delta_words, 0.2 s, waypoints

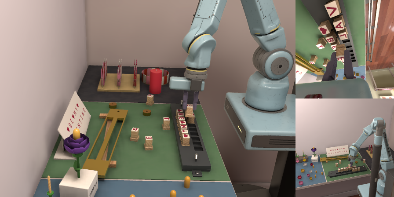R 160 453 959, -2 99 -14, 100 1 -6, 18. Camera 540, 2 41 91, 100 -4 0

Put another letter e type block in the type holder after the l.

R right 11 down 13 near 3 ccw 5 close 10
